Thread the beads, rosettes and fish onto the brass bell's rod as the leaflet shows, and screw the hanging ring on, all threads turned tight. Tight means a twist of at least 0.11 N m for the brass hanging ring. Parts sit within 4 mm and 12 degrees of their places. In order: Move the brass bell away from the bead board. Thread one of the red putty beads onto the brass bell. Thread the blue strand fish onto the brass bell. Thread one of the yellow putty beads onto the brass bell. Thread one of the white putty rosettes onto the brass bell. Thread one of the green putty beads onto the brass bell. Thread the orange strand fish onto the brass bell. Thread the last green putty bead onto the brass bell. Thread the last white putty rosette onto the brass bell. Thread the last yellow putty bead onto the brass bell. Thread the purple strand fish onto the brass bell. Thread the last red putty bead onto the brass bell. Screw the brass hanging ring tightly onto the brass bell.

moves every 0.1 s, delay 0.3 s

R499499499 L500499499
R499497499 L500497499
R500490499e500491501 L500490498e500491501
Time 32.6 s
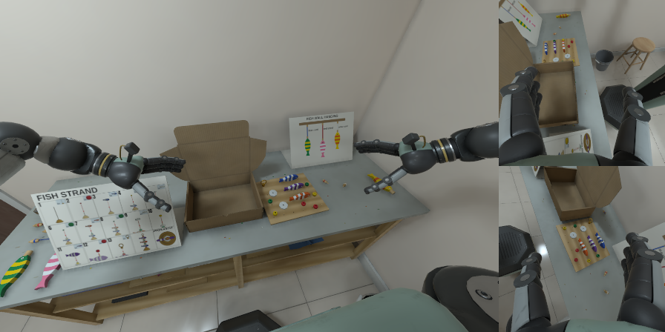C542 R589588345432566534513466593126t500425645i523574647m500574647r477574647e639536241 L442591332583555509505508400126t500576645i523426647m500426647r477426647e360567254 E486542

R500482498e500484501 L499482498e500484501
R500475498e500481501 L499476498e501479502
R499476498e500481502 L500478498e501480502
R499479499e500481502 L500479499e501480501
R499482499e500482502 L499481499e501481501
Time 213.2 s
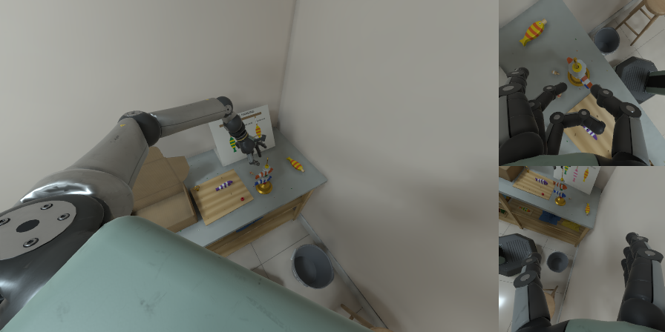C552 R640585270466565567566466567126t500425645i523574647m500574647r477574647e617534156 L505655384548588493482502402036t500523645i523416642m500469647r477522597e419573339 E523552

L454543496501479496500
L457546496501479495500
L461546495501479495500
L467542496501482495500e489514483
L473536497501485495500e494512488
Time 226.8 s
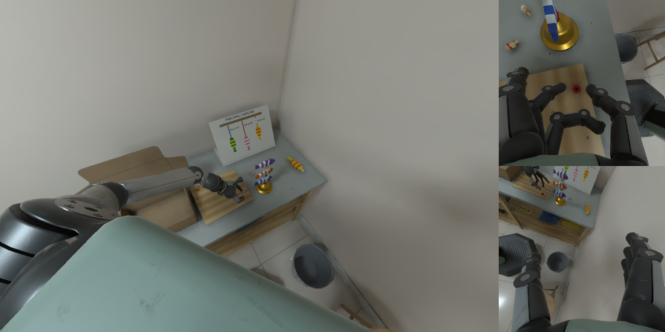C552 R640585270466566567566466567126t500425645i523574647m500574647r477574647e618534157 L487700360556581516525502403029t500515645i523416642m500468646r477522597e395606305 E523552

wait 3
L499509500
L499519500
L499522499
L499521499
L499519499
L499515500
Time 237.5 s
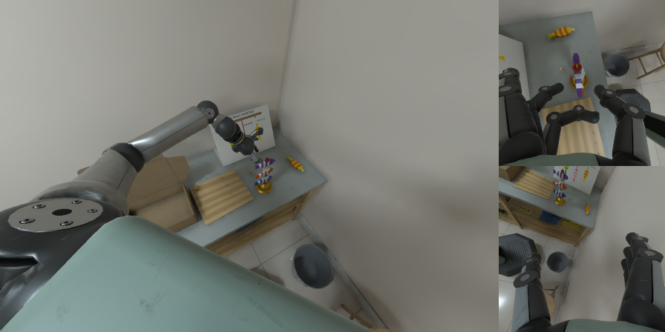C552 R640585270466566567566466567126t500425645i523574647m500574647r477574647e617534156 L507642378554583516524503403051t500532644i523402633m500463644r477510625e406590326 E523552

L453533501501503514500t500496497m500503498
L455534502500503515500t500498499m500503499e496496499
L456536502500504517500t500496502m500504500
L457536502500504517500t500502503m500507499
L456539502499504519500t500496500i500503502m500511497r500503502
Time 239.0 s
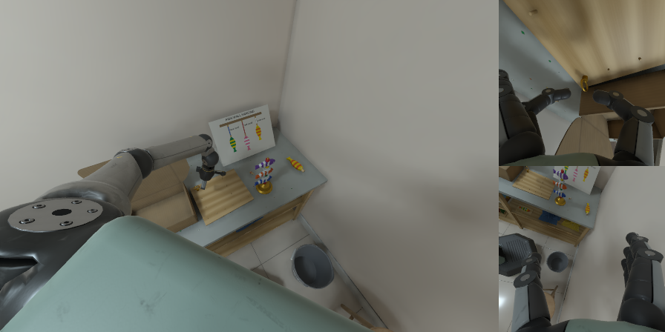C552 R640585270466566567566466567126t500425645i523574647m500574647r477574647e618534156 L431699379462592507493504400031t500525629i523397629m500477631r477397629e416596327 E523552

L497502499500500502500
hold
hold
hold
L492506500500501499500
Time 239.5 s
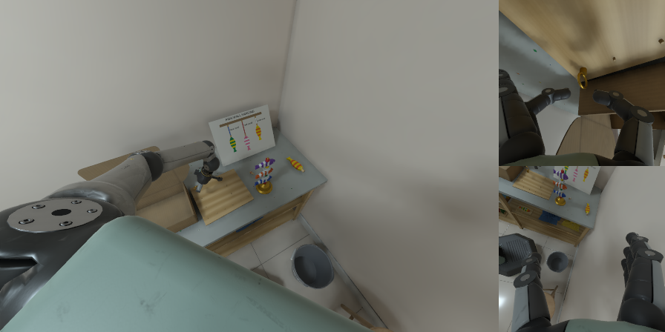C552 R640585270466566567566466567126t500425645i523574647m500574647r477574647e618534157 L426703378453588506492502400031t500525629i523397629m500477631r477399630e419598327 E523552

L486513500
L486515499501501500500
L491515499
L494514499
L496514500
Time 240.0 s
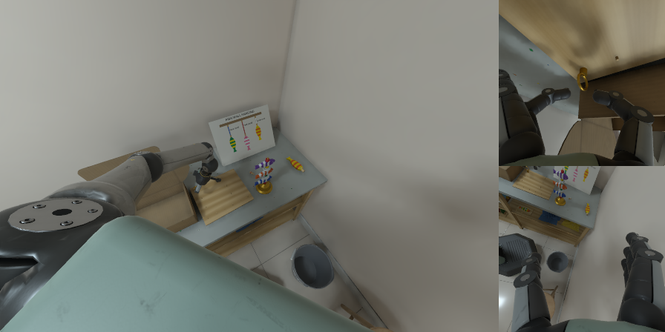C552 R640585270466566567566466567126t500425645i523574647m500574647r477574647e618534157 L423707378453588506491502400031t500525629i523397629m500477631r477399630e418599326 E523552

L497514500
L497513499
L498512499
L497509499
L498505499
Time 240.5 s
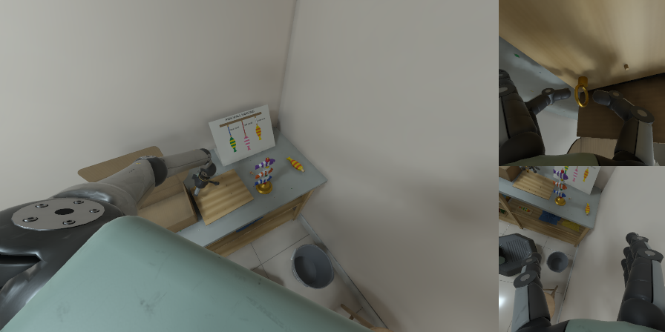C552 R640585270466566567566466567126t500425645i523574647m500574647r477574647e618534157 L420715378453588507490503400031t500525629i523397629m500477631r477399630e423603325 E523552

L499503499
hold
hold
Lt500501501
hold
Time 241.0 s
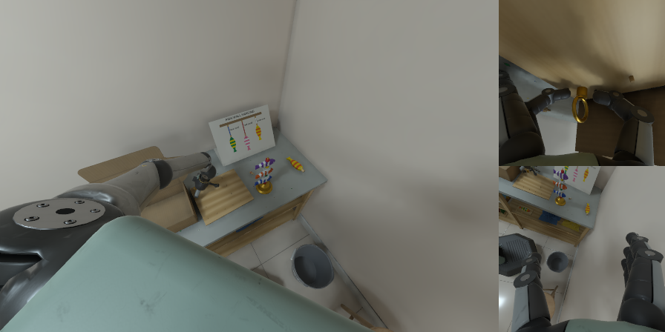C552 R640585270466566567566466567126t500425645i523574647m500574647r477574647e618534157 L419719378453588507490503401030t500525628i523397629m500477631r477399630e425604324 E523552

Lt500499501m500502500
Lt500496501m500505500
hold
Lt500496501m500505500r500499499
Lm500505500
Lt500497500m500505500
Lt500497500m500505500
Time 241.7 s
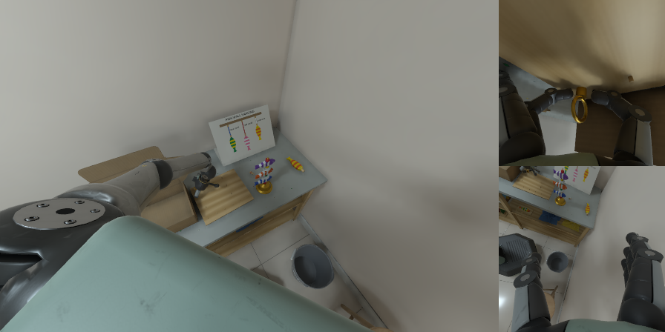C552 R640585270466566567566466567126t500425645i523574647m500574647r477574647e618534157 L419719378453588507490503401023t500522629i523397629m500481631r477399630e425604325 E523552

Lt500497500m500505500
Lt500497501m500500499
Lt500496500
Lt500496500
Lt500496500
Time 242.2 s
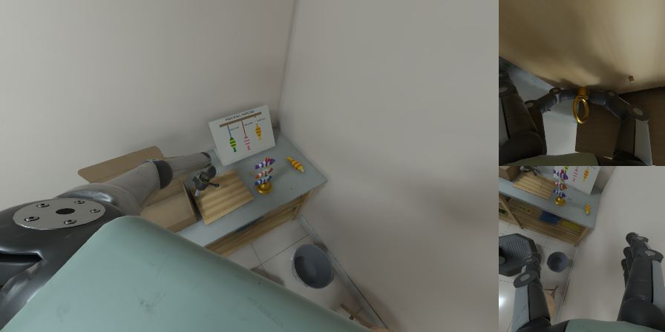C552 R640585270466566567566466567126t500425645i523574647m500574647r477574647e618534157 L420719378453588507490503401014t500518629i523397629m500486631r477399631e425604324 E523552

Lt500501500m500502499
Lt500500499i500502502m500505498r500500499
Lt500499499i500506505m500508497r500504503
Lt500498499i500508506r500507505
Lt500497499i500507505r500506504
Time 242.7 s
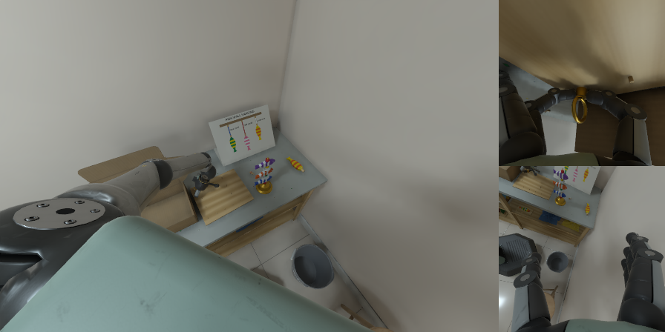C552 R640585270466566567566466567126t500425645i523574647m500574647r477574647e618534157 L419719378453588507490503401013t500515628i523398629m500485630r477400631e425604324 E523552

Li500506505r500503502
Lt500496499i500507505r500501500
L499499499
L499496499
L498493499i500507504r500497498
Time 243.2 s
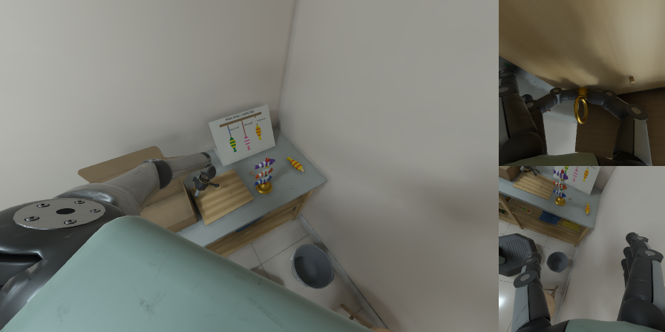C552 R640585270466566567566466567126t500425645i523574647m500574647r477574647e618534157 L420719378453588507490503401011t500516628i523403634m500487630r477412641e424604324 E523552

L499491499i500507504
L501488499t500498499i500507504m500504499r500495497
L506480499t500499499i500505503m500502499r500493495e494490506
L512472499500502500500i500500501r500492494
L515467499499509500500t500498499i500497498m500503498r500493495
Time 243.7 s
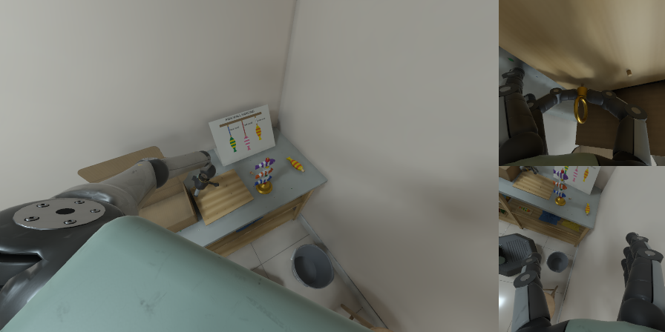C552 R640585270466566567566466567126t500425645i523574647m500574647r477574647e618534157 L420715378453588507490503401011t500515629i523414640m500487630r477415642e421602324 E523552

L517465497499518500500i500497498m500504498
L519464498500524500500t500497499i500500499m500505498
L521463499500528500500i500502501r500498498
L525462499499530500500t500496498i500504503m500506497r500500499
L527465500499529500500i500505503r500501500
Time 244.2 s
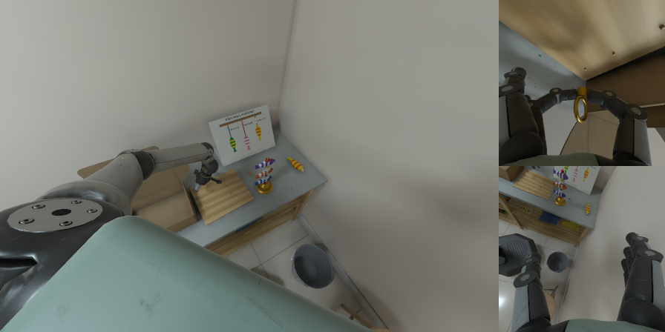C552 R640585270466566567566466567126t500425645i523574647m500574647r477574647e618534157 L429697378457588518466503406011t500516629i523413640m500487630r477409638e410594326 E523552

L529465501500530500500i500506503r500499500
L531465501500530500500i500504502m500506497r500498499
L532466502500530500500i500504502e491480503
L533467503500530500500e492481503
L534468503499530500500
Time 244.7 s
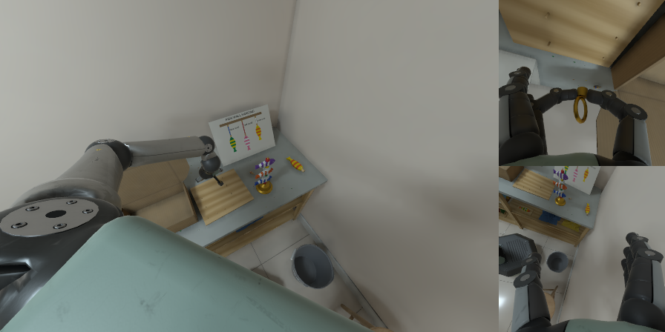C552 R640585270466566567566466567126t500425645i523574647m500574647r477574647e618534157 L445677379474588539420503440011t500515628i523419644m500487630r477412640e400584325 E523552

L537468504499530499500
L538469504500530499500
L538471504500530500500
L539471505500530500500
L539473505500530499500
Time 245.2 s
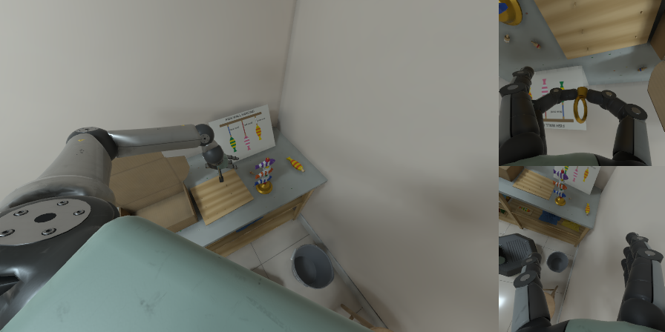C552 R640585270466566567566466567126t500425645i523574647m500574647r477574647e618534157 L465660381499588547400502493011t500515628i523422645m500487630r477411640e397575327 E523552

L540474505500530499500
L541474506500531499500m500506498
L539476506500530500500m500506497e518490513
L539477506500530500500
L539479506500530500500m500506497
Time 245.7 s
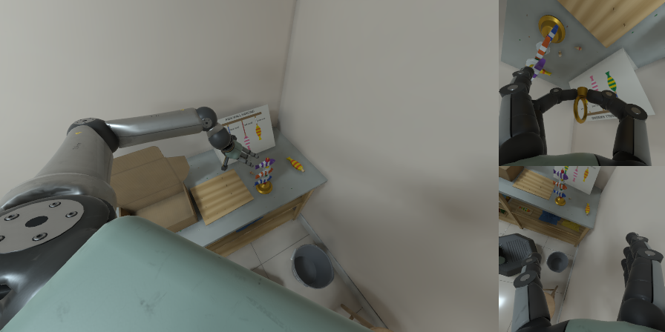C552 R640585270466566567566466567126t500425645i523574647m500574647r477574647e618534157 L489645384525588540413503549011t500515628i523422645m500487630r477411640e401571331 E523552

L538481506499530499500t500497499m500505498
L539481507499531499500i500497499m500504498r500499499
L538482507500530499500i500497498m500505498
L537485506501530500500t500496498i500498499
L535487505501530500500i500501500m500506497r500503501
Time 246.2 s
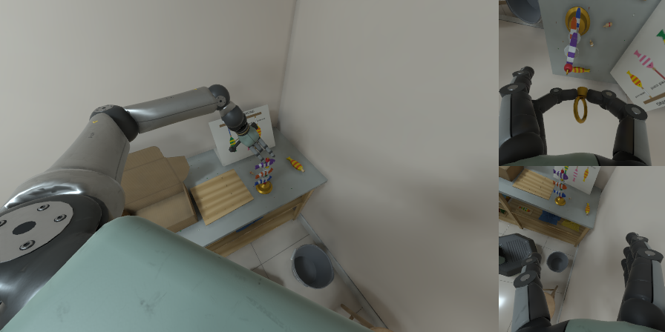C552 R640585270466566567566466567126t500425645i523574647m500574647r477574647e618534157 L511634387543588519454503589011t500515629i523421645m500487630r477411640e415567339 E523552

L531489505500528500500i500502501r500504503
L526491505500524500500m500507497r500506503
L518494503500517500500i500502501
L510496501501510500500r500501501
L503497500501506500500m500505497r500503501
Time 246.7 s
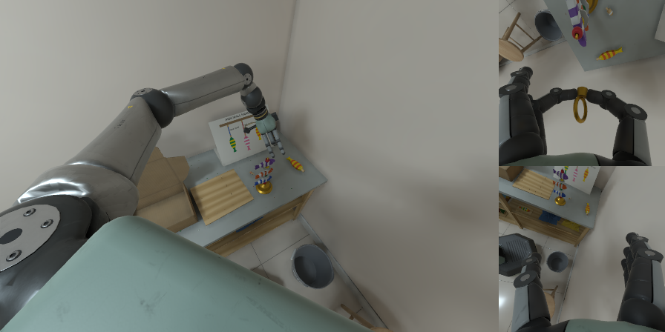C552 R640585270466566567566466567126t500425645i523574647m500574647r477574647e617534156 L530628390547588494506503600010t500515629i523421645m500487630r477414642e440559345 E523552

L500498499t500498499i500497499m500503499r500501500
L499499499500501500500i500493497r500496497
Li500492495r500494497
L499499499i500493496r500495497
Li500494496r500497498
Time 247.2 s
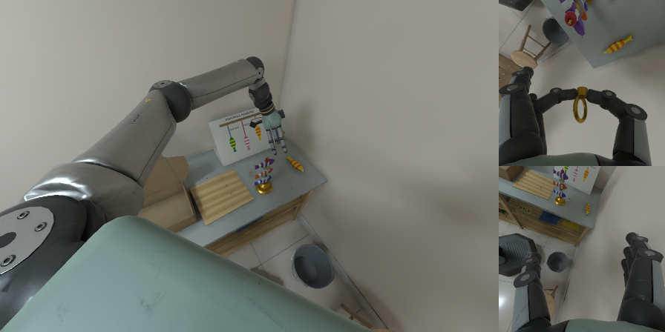C552 R640585270466566567566466567126t500425645i523574647m500574647r477574647e617534156 L533627390546588490517503598011t500515629i523419644m500487631r477417643e448556345 E523552

hold
R498503499e501503502 L498503499e502503500
R498511499e501510502 L498511499e502511500
R498519499e502520502 L498519499i500499499m500504498r500498499e503520500
R498524500e503523502 L498524500e503523500
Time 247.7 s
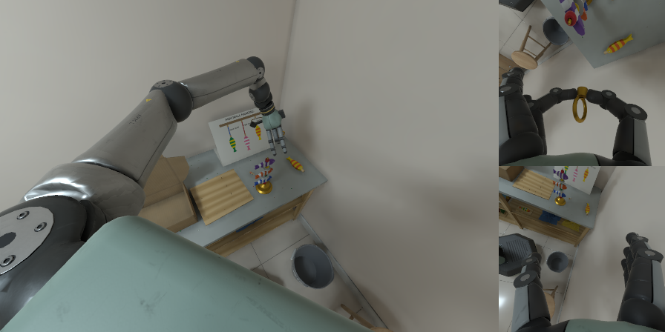C552 R640585270466566567566466567126t500425645i523574647m500574647r477574647e617533156 L533626390545588490517503598011t500515629i523411639m500486631r477411639e448556345 E523552

R498525500e503522502 L499526499e503523500
R498521499e502520502 L499522499e503521500
R498519499e502520502 L498520499e503520500
R498518499e502521502 L498518499e502520500
R498513499e502521502 L498512499e502517500
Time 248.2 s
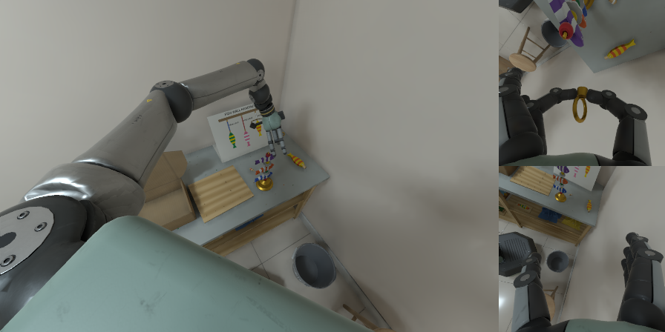C552 R640587270466566567566466567126t500425645i523574647m500574647r477574647e617532156 L533628390545588489517503598011t500515629i523410638m500486631r477409638e448556345 E523552

hold
R499499499 L499499499
hold
hold
hold
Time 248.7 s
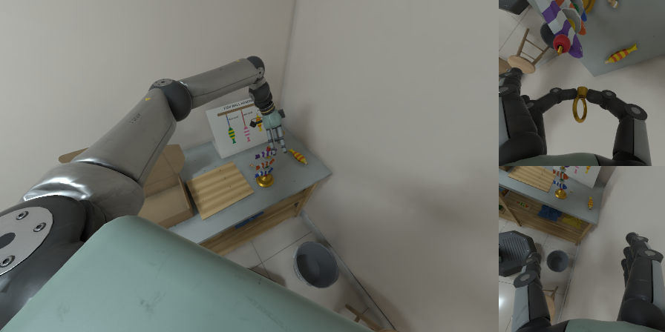C552 R640585270466566567566466567126t500425645i523574647m500574647r477574647e617533156 L533626391546588490517503598011t500515629i523410638m500486631r477409638e448556345 E523552

Rt500499498i500507497m500500499r500507497
Rt500495497i500514493m500499499r500514493
Rt500496498i500514493m500498500r500514493
Rt500499499i500514492m500496500r500514492
Ri500513491m500495500r500513491
Rt500500499i500513491m500495501r500513491
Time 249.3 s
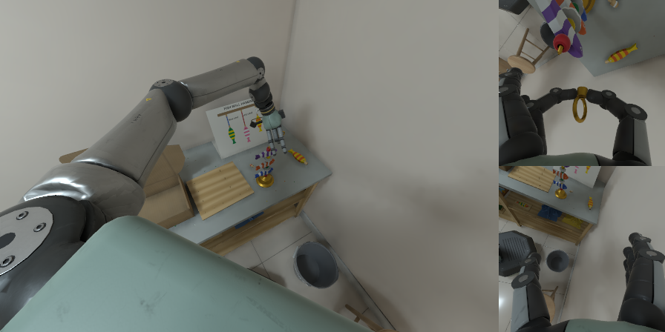C552 R640585270466566567566466567126t500423643i523583643m500573646r477583643e617533156 L533627391545588489517503598011t500515629i523410638m500486631r477409638e448556345 E523552

Rt500501500i500511491m500495501r500511491
Rm500494500
Rt500501500i500503497r500503497
Rt500502501i500505496m500496500r500505496
Rt500503501m500495500
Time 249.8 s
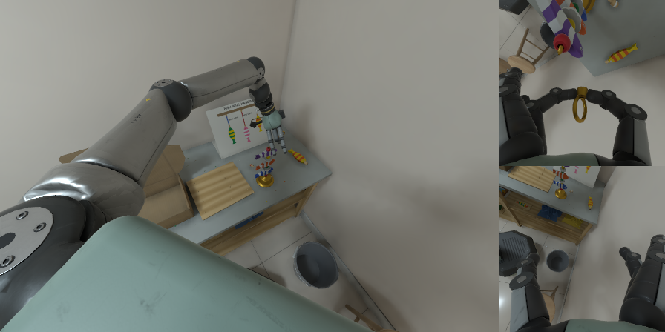C552 R640585270466566567566466567125t500423643i523601630m500566647r477601630e617533156 L533627391545588490517503598011t500515629i523410638m500486631r477409638e448556345 E523552

Rt500504501i500503497m500495500r500503497
Ri500500499m500496500r500500499
Rt500503501i500499501r500499501
Rt500504501
R497498499t500504500
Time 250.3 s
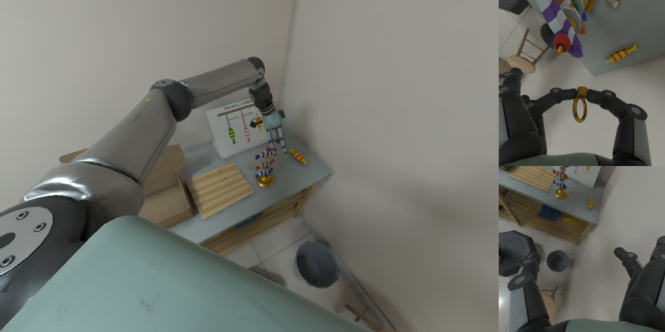C552 R640585270466566567566466567111t500427644i523604628m500557647r477604628e617533156 L533627391545588490517503598011t500515629i523410638m500486631r477409638e448556345 E523552

Rt500505500
Rt500505500
Rt500506500
Rt500507500
R493500504t500507500
R483502514500501501500t500506500
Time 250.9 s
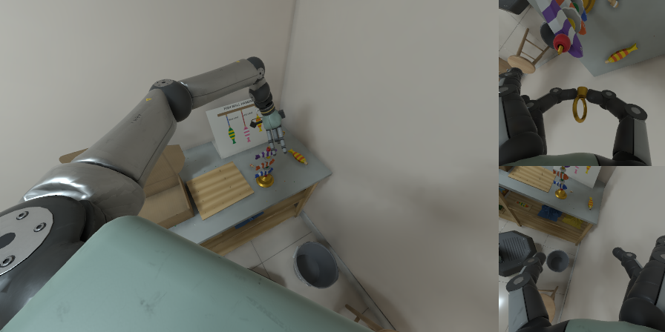C552 R639585269466566567566466567105t500434645i523604628m500557647r477604628e617533156 L533627391545588490517503598011t500515629i523410638m500486631r477409638e448556345 E523552

R472508525500501502500
R464518533501501503500t500502500
R458527537501502503500
R458532537501502503500
R458535536501502503500
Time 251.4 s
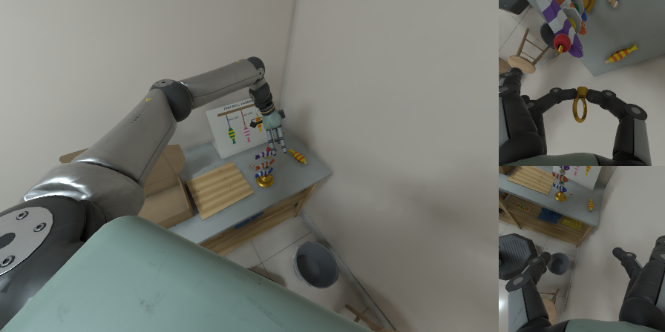C552 R633587276465565568567467566097t500442645i523604628m500557647r477604628e619535158 L533627391545588490517503598011t500515629i523410638m500486631r477409638e448556346 E523552

R459537535501502503500
R460537533501502503500 Lt500499500m500505497
R460538533501503503500
R459540534501503503500
R461540533501502503500
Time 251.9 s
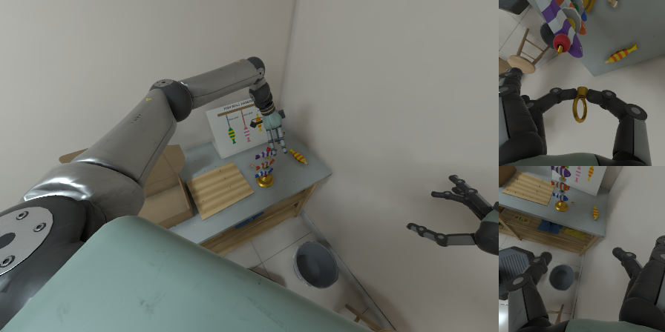C552 R609607298463562570572471564096t500442645i523603628m500557647r477603628e632546175 L533627390545588490517503598011t500515629i523410638m500486631r477409638e448556345 E523552

R460541533501502503500
R461541532501502503500
R461542532501502503500
R462542532500502503500e496540550
R460542532500502504500e491541550
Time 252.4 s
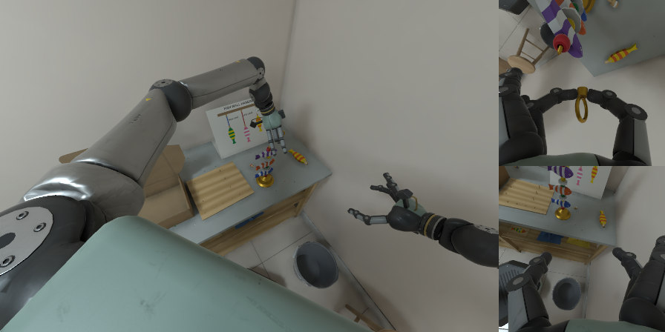C552 R587629317462558572576475560096t500442645i523603628m500557647r477603628e639564199 L533627390545588490517503598011t500516629i523410638m500487630r477409638e448556345 E523552

R460542533501502504500e485542547
R461542532501502503500e479543544
R462542531500502503500e475541542
R461542531500502503500e470540541
R462540531501503503500e466537538 Lt500497499m500503499
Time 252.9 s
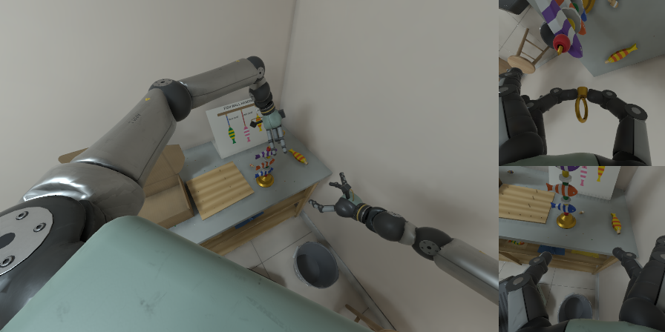C552 R566652335460555573579481558096t500442645i523603628m500557647r477603628e632586224 L533627390545588490517503598011t500516629i523410638m500487630r477409638e448556345 E523552

R460542531500502503500
R460542532500502503500
R464536530500502503500
R467531525500502503500e458522529
R475522519
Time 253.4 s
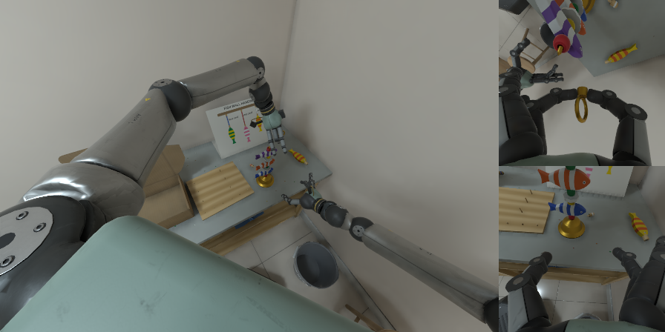C552 R545675352459552575582486555096t500442645i523603628m500557647r477603628e613606244 L533626390545588490517503598011t500516629i523410638m500487631r477409638e448556345 E523552

R484513512501501501500
R491506506
R496503502
hold
R500499500
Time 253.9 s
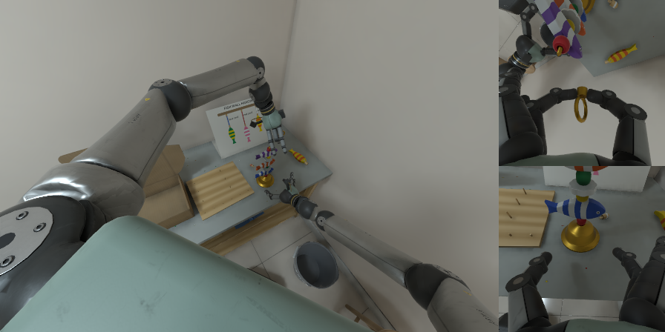C552 R531688363458550576584489554096t500442645i523603628m500557647r477603628e598614253 L533627390546588489517503598011t500515629i523410638m500487631r477409638e448556345 E523552

hold
hold
hold
hold
hold
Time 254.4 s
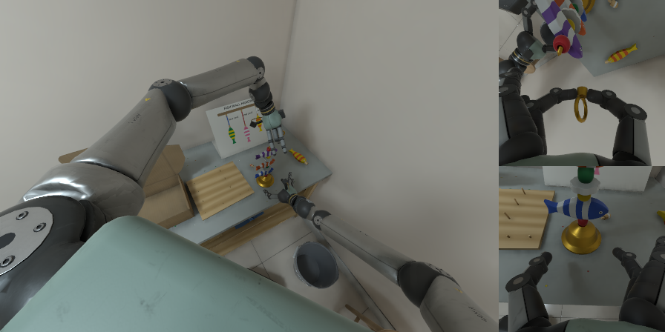C552 R531689364458550576584489553096t500442645i523603628m500557647r477603628e597614254 L533627390546588489517503598011t500515629i523410638m500487631r477409638e448556345 E523552

R501499498
hold
R501499499
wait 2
R495502507
R490506515
R487509519
R487509520
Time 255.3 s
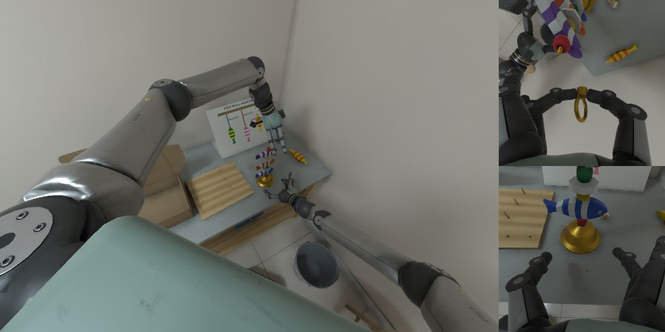C552 R531689365458550576584489553096t500442645i523603628m500557647r477603628e596614255 L533626390546588489517503598011t500515629i523410638m500487631r477409638e448556345 E523552

R488506518
R491504514
R493502511
R494501511
R494501510
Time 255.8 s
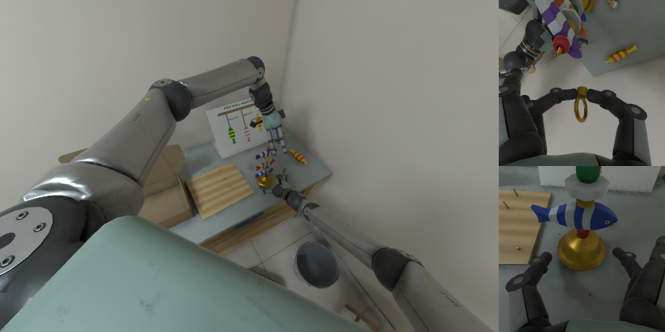C552 R524693375458550576584489553096t500442645i523603628m500557647r477603628e582615263 L533627390546588489517503598011t500515629i523410638m500487631r477409638e448556344 E523552

R495500508
R497499504
hold
hold
Rt500508500m500492500
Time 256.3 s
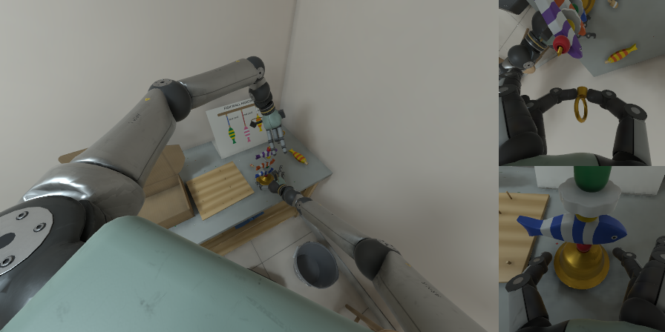C552 R521694381458550576584489553096t500442645i523603628m500557647r477603628e575615268 L533627390546588489517503598011t500515629i523410638m500487631r477409638e448556344 E523552

Rt500516501m500485501
Rt500515501m500486501
Rt500513500m500488500
Rt500508499m500493499
Rt500504499
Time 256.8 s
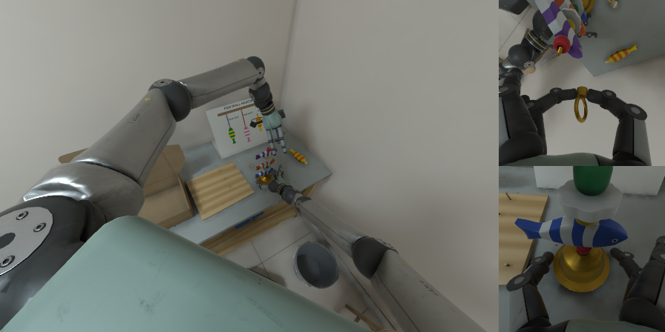C552 R521695381458550576584489553078t500451645i523603628m500547647r477603628e575615268 L533626390546588489517503598011t500515629i523410638m500487631r477409638e448556345 E523552

Rt500507498m500497499
Rt500510497m500496499
Rt500511497m500494499
Rt500511498m500493499
Rm500491499
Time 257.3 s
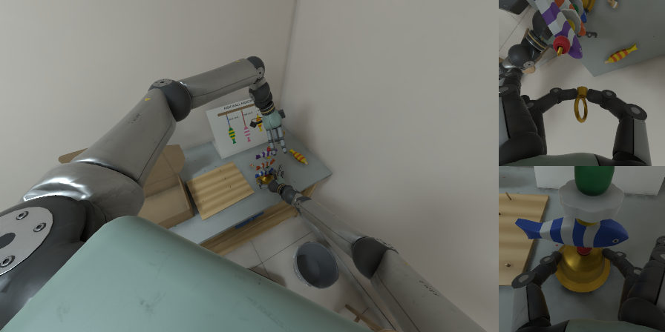C552 R521694381458550576584489553061t500460644i523603628m500540647r477603628e575615268 L533626390546588489517503598011t500515629i523410638m500487631r477409638e448556345 E523552

Rt500509500m500489499
L499499498
L493500495
L486501491
L482501489500500499500
L481501489
L482501489
